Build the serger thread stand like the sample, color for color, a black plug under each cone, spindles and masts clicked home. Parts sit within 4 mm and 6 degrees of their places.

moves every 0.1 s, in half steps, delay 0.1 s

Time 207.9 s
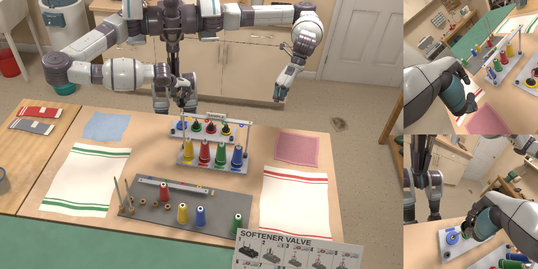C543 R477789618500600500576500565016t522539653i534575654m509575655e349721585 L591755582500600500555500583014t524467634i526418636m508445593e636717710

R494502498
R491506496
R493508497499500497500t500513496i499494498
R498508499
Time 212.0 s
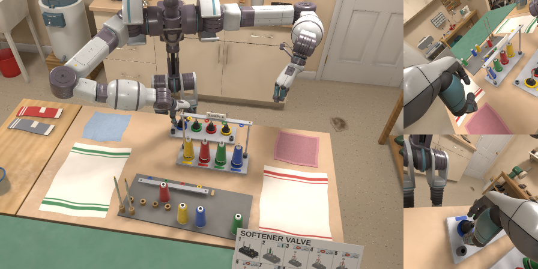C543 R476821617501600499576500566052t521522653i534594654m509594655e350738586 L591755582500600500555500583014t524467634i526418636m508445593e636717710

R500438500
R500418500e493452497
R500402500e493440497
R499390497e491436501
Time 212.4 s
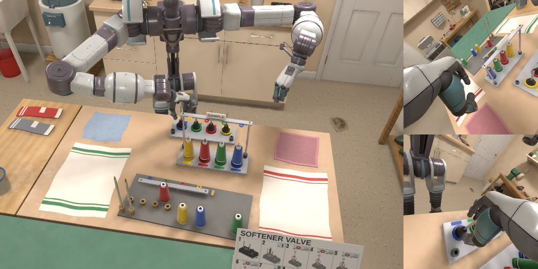C543 R476805617501600499576500565052t521522653i534594654m509594655e348729586 L591755582500600500555500583014t524467634i526418636m508445593e636717710

R498386495500502500500e488438504
R491388484502508501500e478440513
R480396464502514501500e463446524
R468412440502522501500e448454540
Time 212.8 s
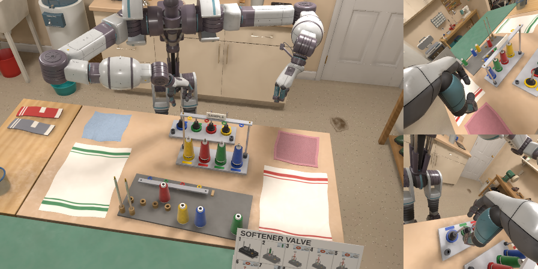C543 R474781614501600499579500561052t521522653i534594654m509594655e343717588 L591755582500600500555500583014t524467634i526418636m508445593e636717710

R456436420502530501500e438470549
R449454405500534500500e436480552
R445476399500536500500e441492552
R447488395499536502500e449496547
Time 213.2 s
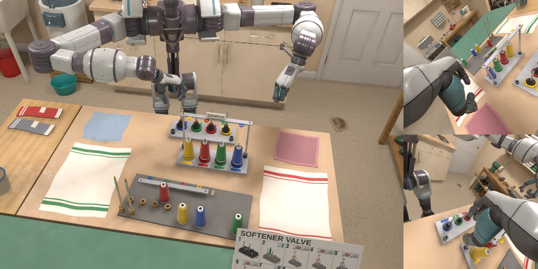C543 R466772599501600499589499545052t521522653i534594654m509594655e334712596 L591755582500600500555500583014t524467634i526418636m508445593e636717710

R449496394499536502500e461500540
R454506392499536502500e471502530
R460510390500536500500e481502521
R467514386500536500500e493502508
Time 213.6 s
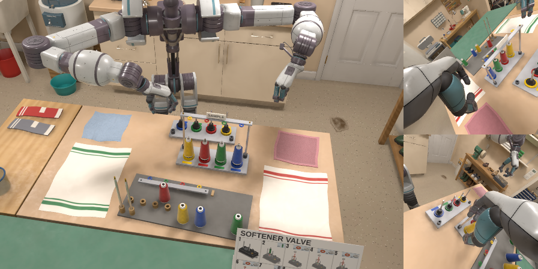C543 R455771577501600500598500520052t521522653i534594654m509594655e325712605 L591755582500600500555500583014t524467634i526418636m508445593e636717710

R476520385499536502500e503502497
R487526385499536502500e514504486
R496526385497536501500e521502478
R506532386497536501500e529504470
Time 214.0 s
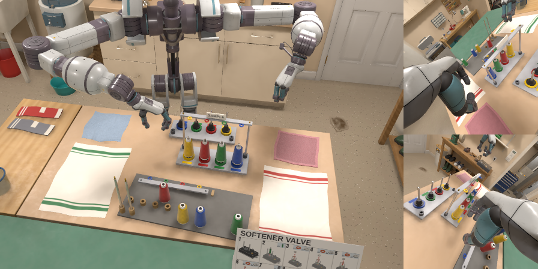C543 R451775550500600501600500491052t521522653i534594654m509594655e326713603 L591755582500600500555500583014t524467634i526418636m508445593e636716710

R514536387497536501500e536506463
R520538390498536499500e544504459
R523542391498536499500e549506457
R527542392497536501500e554506455
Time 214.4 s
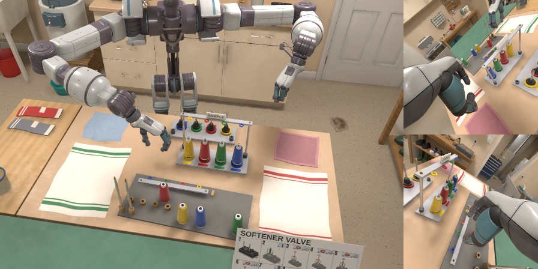C543 R453782530500600501595500469052t521522653i534594654m509594655e332714597 L591755582500600500555500583014t524467634i526418636m508445593e636717710

R530548396497534501500e559508452
R529556400497530501500e561516455
R526560407496522500500e561522459
R520558426496514499500e551526468
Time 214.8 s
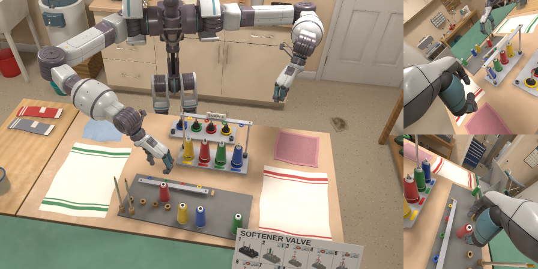C543 R459793506500600501585501447052t521522653i534594654m509594655e347718586 L591755582500600500555500583014t524467634i526418636m508445593e636717710

R512550458
R507532481497502501500
R504516495
hold
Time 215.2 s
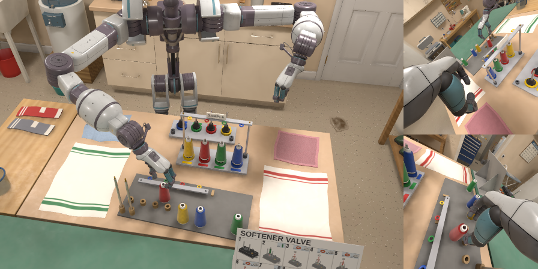C543 R461800500500600500583500445052t521522653i534594654m509594655e352721583 L591755581500600500555500583014t524467634i526418636m508445593e636717710

hold
R502500501
hold
R500502500
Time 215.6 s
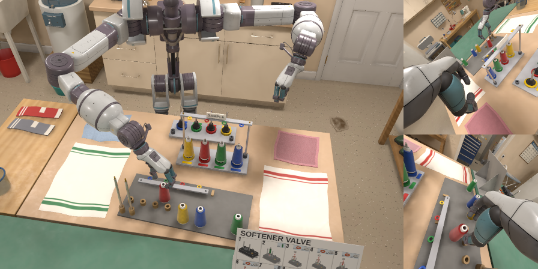C543 R461800500500600500583500444052t521522653i534594654m509594655e352721583 L591755582500600500555500583014t524467634i526418636m508445593e636717710

R502514505
R503528510
R503550508
R501562503e506526496
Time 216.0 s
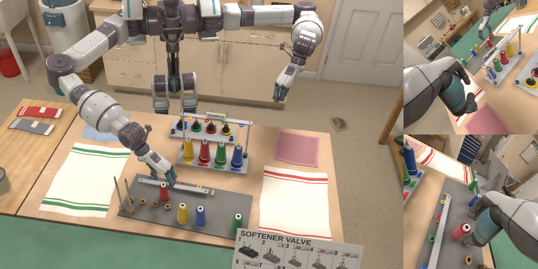C543 R461804501500600500583500444052t521522653i534594654m509594655e352722583 L591755582500600500555500583014t524467634i526418636m508445593e636717710

R499556502e506522496
R498534499e503514499
R501512498e502506501
Re502504501
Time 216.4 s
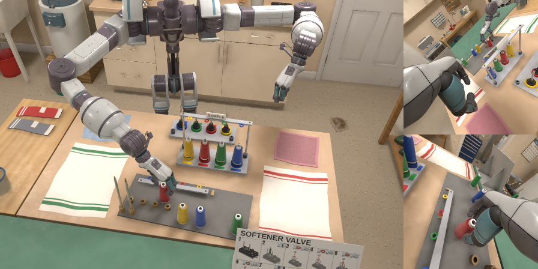C543 R461813501500600500583500445052t521522653i534594654m509594655e353727582 L591755581500600500555500583014t524467634i526418636m508445593e636717710

hold
hold
hold
hold
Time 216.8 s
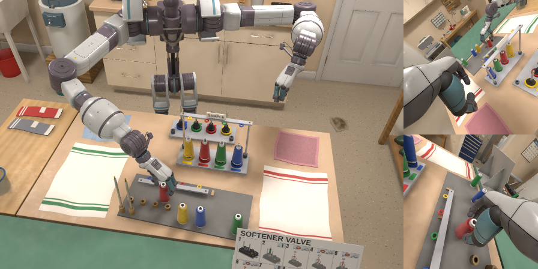C543 R461814501500600500583500445052t521522653i534594654m509594655e354728582 L591755582500600500555500583014t524467634i526418636m508445593e636717710

Rt500504500i500497500m500496500
Rt500506500i500496500m500495500
Ri500496500m500495500
Rt500504500i500496500m500495500
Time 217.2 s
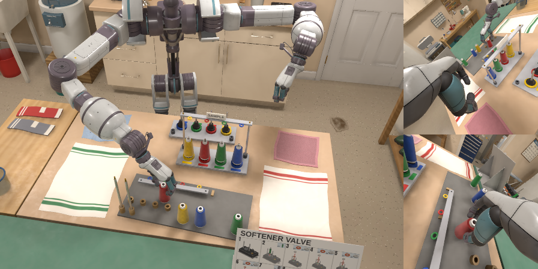C543 R461814501500600500583500445043t521527653i534590654m509590655e354727582 L591755582500600500555500583014t524467634i526418636m508445593e636717710

Rt500504500i500496500m500495500
Rt500504500i500496500m500495500
Rt500504500i500496500m500495500
Rt500501500i500496500m500499500
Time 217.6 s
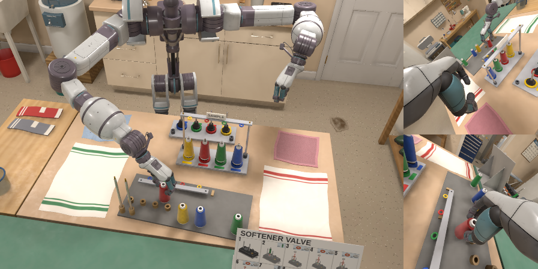C543 R461814501500600500583500445035t521530653i534586654m509585655e354727582 L591755582500600500555500583014t524467634i526418636m508445593e636717710

Rt500499500i500496501
Rt500502499i500501500m500498499
Rt501507499i499499500m500496499
Rt501513497i499497498m500494498
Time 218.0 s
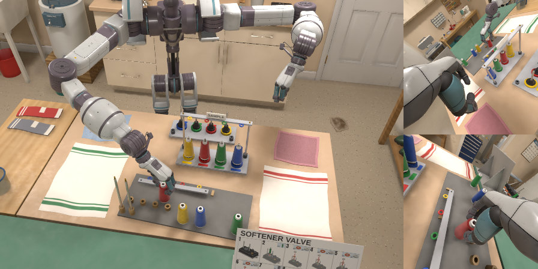C543 R461814501500600500583500445034t521529653i534584655m509584655e354727582 L591755582500600500555500583014t524467634i526418636m508445593e636717710

Rt501514497i499494498m500493498
hold
R500492500
R502476501
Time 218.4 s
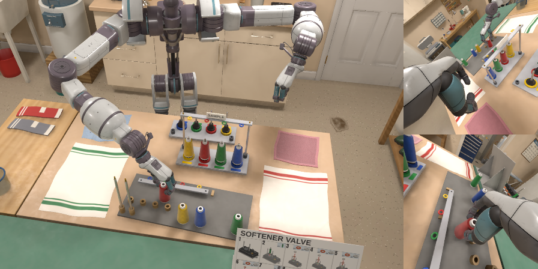C543 R461814501500600500583500445032t522532653i534584654m509584655e354727582 L591755582500600500555500583014t524467634i526418636m508445593e636717710

R508452507
R519426518501496498500e493462502
R530410529500492500500e496454500
R543404538500490500500e503454499
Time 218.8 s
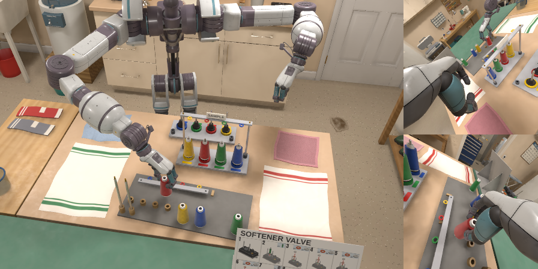C543 R464803504501600500584499446032t522532653i534584654m509584655e352723583 L591755581500600500555500583014t524467634i526418636m508445593e636717710

R552410548500486500500e508458497
R555412552500482500500e511462494
R556418554502480501500e516466491
R559418553502478501500e521466491
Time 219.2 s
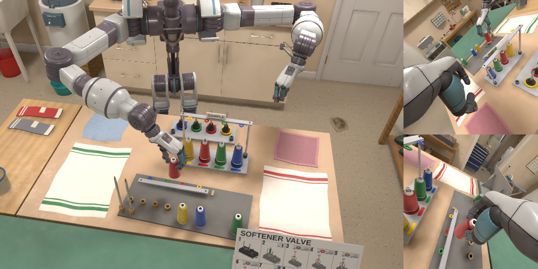C543 R476782515500600499590500457032t522532653i534584654m509584655e354713582 L591755582500600500555500583014t524467634i526418636m508445593e636717710

R562418556501478498500e523466490
R562424561501480498500e525468491
R558428566502480501500e525470491
R558422566500480500500e527466491
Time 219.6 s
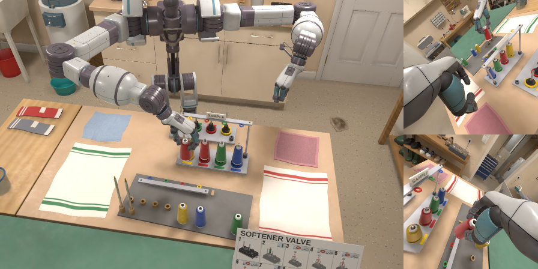C543 R488766528500600499596500471032t522532653i534584654m509584655e359705580 L591755582500600500555500583014t524467634i526418636m508445593e636717710

R557430569502478501500e530468490
R555434573502478501500e530470490
R553434579501478498500e529470492
R550440582501480498500e526472493
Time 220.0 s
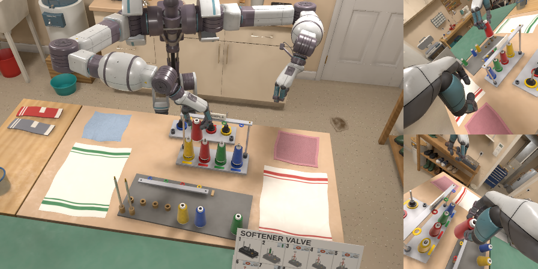C543 R499752543500600499599500486032t522532653i534584654m509584655e365699578 L591755581500600500555500583014t524467634i526418636m508445593e636717710

R547444589502480501500e528472494
R543450594502480501500e528474494
R540458600500480500500e525476497
R534470604501480498500e520480497
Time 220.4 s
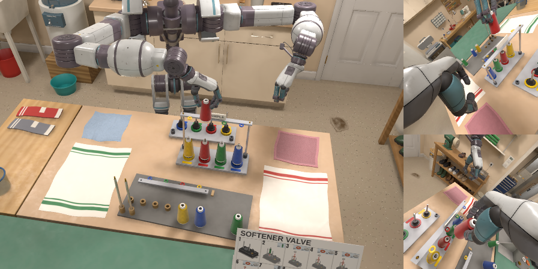C543 R508742562500600499600500500032t522532653i534584654m509584655e371693577 L591755582500600500555500583014t524467634i526418636m508445593e636717710

R527478607501478498500t499512498e518482498
R519494611502478501500e517492496
R514504611502480501500e517496494
R513518610503480499500e517500494
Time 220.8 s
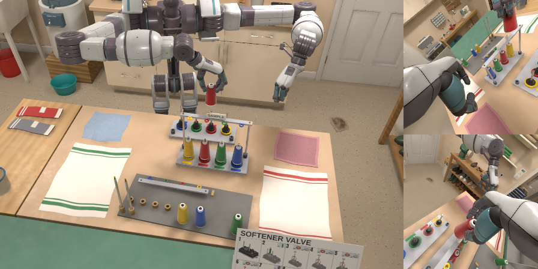C543 R513740585500600499599500515032t521531653i534584654m509584655e374690577 L591755582500600500555500583014t524467634i526418636m508445593e636717710

R510540605503480499500e521512489
R510556594500478500500e527522487
R510576579502480501500e528536483
R509592559503484499500e526544484
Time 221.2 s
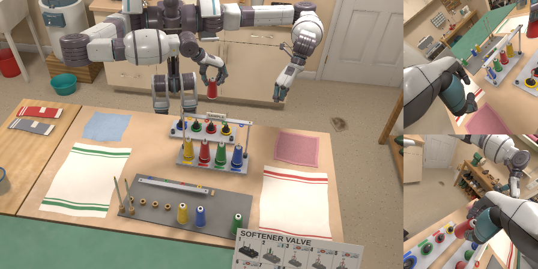C543 R515751605500600499596500530032t521531653i534584654m509584655e380693574 L591754582500600500555500583014t524467634i526418636m508445593e636717710

R505604541503488499500e522554483
R501604524500492500500e516556487
R499588513500494500500e511550489
R500560506e506534496
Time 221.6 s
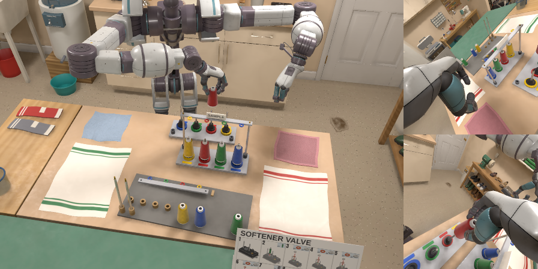C543 R516771611500600499593500536032t521531653i534584654m509584655e384704571 L591755581500600500555500583014t524467634i526418636m508445593e636717710

R499536502e501522496
hold
R500504500
hold
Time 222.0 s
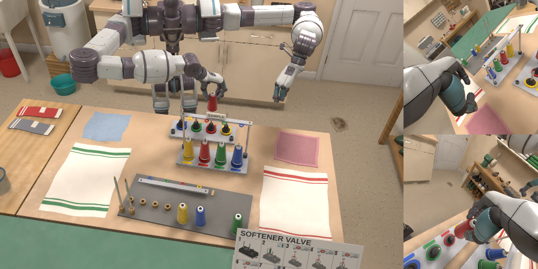C543 R516776611500600500593500537032t521531653i534584654m509584655e384707571 L591755582500600500555500583014t524467634i526418636m508445593e636717710

hold
R500502500499500502500
R498504499500500504500
R498504499500500506500
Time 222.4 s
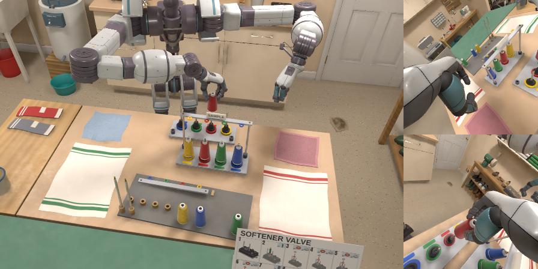C543 R516777611499600499593502537032t521531653i534584654m509584655e385706571 L591755582500600500555500583014t524467634i526418636m508445593e636717710

R500502500500500506500
R500502500499500504500
R500506500t501512497i500495499m499492497
R500518500
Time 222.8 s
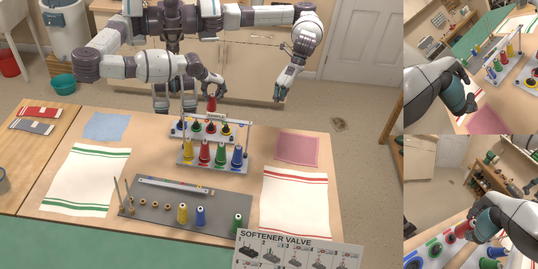C543 R516777611496600499593504536032t521531653i534584654m509584655e386705570 L591755582500600500555500583014t524467634i526418636m508445593e636717710

R500534500
R500566500e506534496
R500590500e510546495
R502596501e510554495
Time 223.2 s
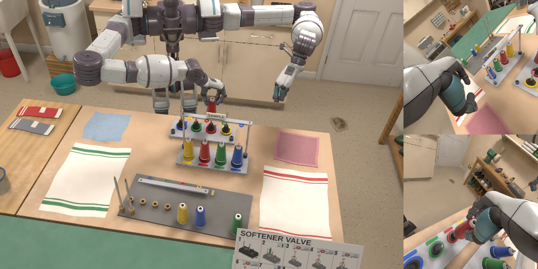C543 R516790611495600499593505537031t521532653i534584654m508583654e388712570 L591755582500600500555500583014t524467634i526418636m508445593e636717710

R500588500e508552497
R500566500
R499546502
R500530500
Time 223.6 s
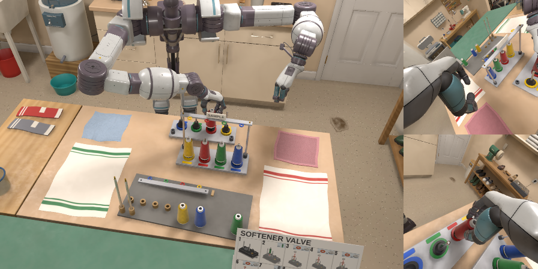C543 R516805611496600499593504537031t521532653i534584654m508583654e389721569 L591755581500600500555500583014t524467634i526418636m508445593e636717710

R499526502
hold
R500504500
Rt501513497m500494498
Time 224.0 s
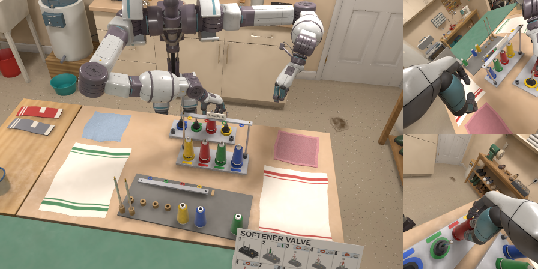C543 R516808611496600499593504537031t521531653i534583654m508583654e389723569 L591755582500600500555500583014t524467634i526418636m508445593e636717710

hold
R500500500
hold
hold
hold
R500500500
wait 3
Rt500512497
Rt500506499i499498500m500497499
R500502500t500499500i500501500m500499500
Rm500501500
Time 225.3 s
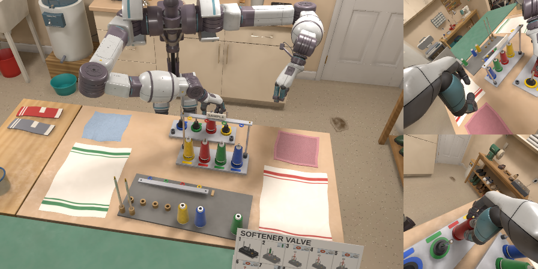C543 R516808611496600499593504537032t521531653i534584654m508583654e389723569 L591755582500600500555500583014t524467634i526418636m508445593e636717710

Ri500501500
Rt500500499i500501500m500502500
Rt500499500i500502500m500502500
Rt500495500i500505500m500506500
Rt500491500i500508500m500509500
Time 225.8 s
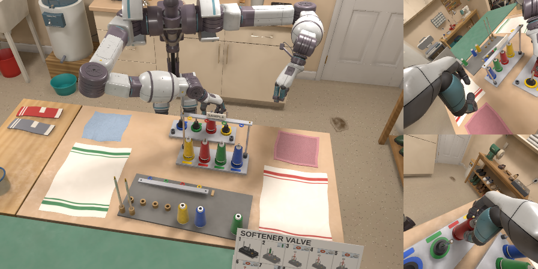C543 R516808611496600499593504537037t521528653i534586654m508586654e389724569 L591755582500600500555500583014t524467634i526418636m508445593e636717710

Rt500493500m501507500
Rt500497500
hold
Ri499501500
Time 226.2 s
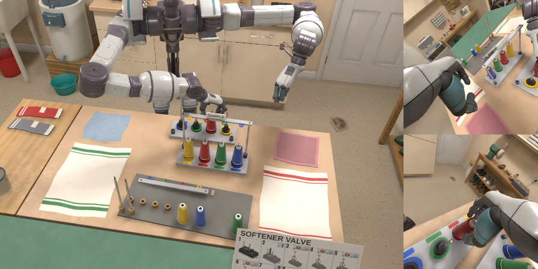C543 R516808611496600499593504537051t521522653i534593654m509594654e389723569 L591755582500600500555500583014t524467634i526418636m508445593e636717710

R500492500
R500476500
R500450500
R500426500
R499406497500502500500e488440504
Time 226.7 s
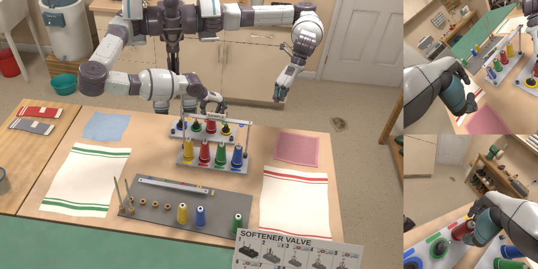C543 R516803611496600499593504537052t521522653i533594654m509594654e389721569 L591755581500600500555500583014t524467634i526418636m508445593e636717710

R496394494500504500500e484430507
R491390486500510500500e475430509
R484394474502516501500e464436514
R474404457502522501500e449442521
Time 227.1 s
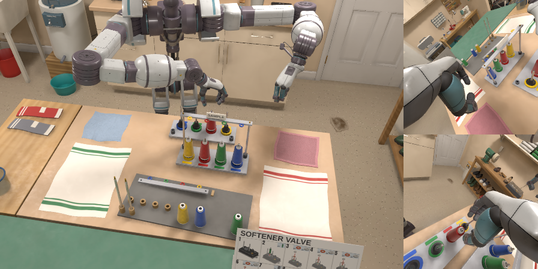C543 R515782610496600498594504533052t521522653i533594654m509594654e385707571 L591755582500600500555500583014t524467634i526418636m508445593e636717710

R465412441500526500500e438448527
R455432429500530500500e433462529
R449450418501532498500e426476531
R444468407500532500500e427488532
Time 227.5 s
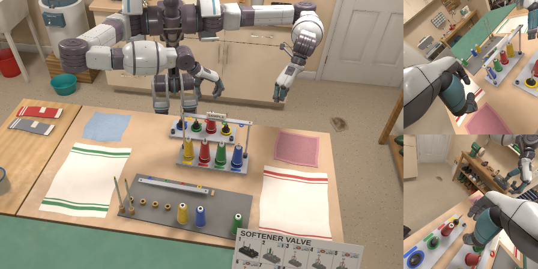C543 R507762597497600500599503513052t521522653i533594654m509594654e369696577 L591755582500600500555500583014t524467634i526418636m508445593e636717710

R444484403500532500500e432496531
R444496401500532500500e439500530
R446504402500532500500e447506526
R450508399498532499500e457506522
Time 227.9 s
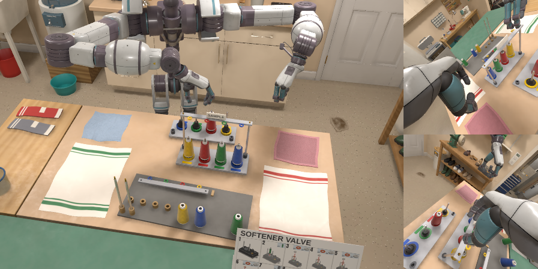C543 R496759579498600501600503493052t521522653i533594654m509594654e358696582 L591755582500600500555500583014t524467634i526418636m508445593e636717710

R454510398498532499500e467506517
R458516398500532500500e476508512
R464518394497532501500e486506508
R469524393497530501500e497508501
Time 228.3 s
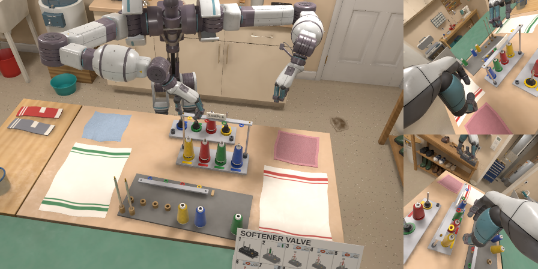C543 R487761558499600502595502470052t521522653i533594654m509594654e351698586 L591755582500600500555500583014t524467634i526418636m508445593e636717710

R475528394498530499500e504512495
R480532393498532499500e513512490
R486536393497532501500e521514485
R492538394497532501500e530514479
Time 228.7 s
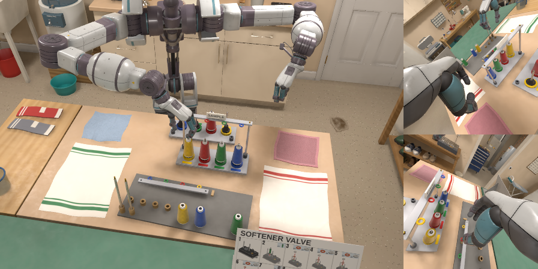C543 R481766536499600502586502449052t521522653i533594654m509594654e351700585 L591755582500600500555500583014t524467634i526418636m508445593e636717710

R498542396498532499500e537514478
R502548396498532499500e544518474
R507546395496532500500e551520473
R510550399496532500500e557524471
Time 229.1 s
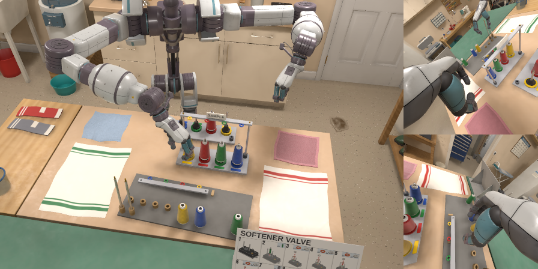C543 R480775511500600502570501429052t521522653i533594654m509594654e361704579 L591754582500600500555500583014t524467634i526418636m508445593e636717710

R512552399497532501500e561526470
R511554401497530501500e566528470
R511558401497526501500e567532472
R511562407496520500500e565538476
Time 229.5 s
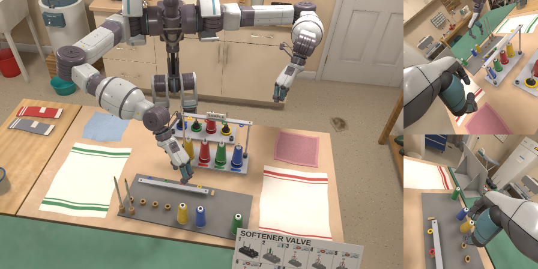C543 R481785490500600501553501415052t521522653i533594654m509594654e374710573 L591755582500600500555500583014t524467634i526418636m508445593e636717710

R509564416496514500500e564544480
R507560438496510499500e551540486
R508548464
R505530487
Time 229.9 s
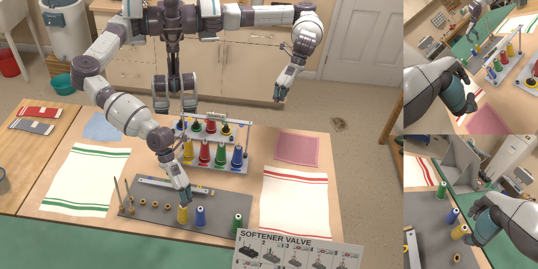C543 R482796476500600501545501411052t521522653i533594654m509594654e383717570 L591755581500600500555500583014t524467634i526418636m508445593e636717710

R503514499497500501500
hold
hold
hold
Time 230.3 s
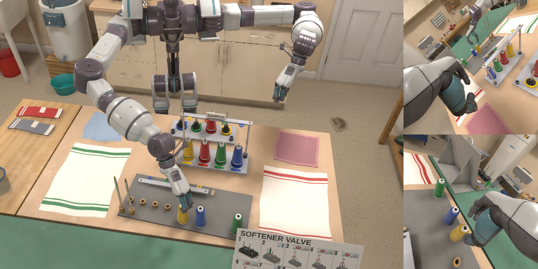C543 R482800474500600499544499410052t521522653i533594654m509594654e385719570 L591755582500600500555500583014t524467634i526418636m508445593e636717710

hold
hold
R502500501
R502500501
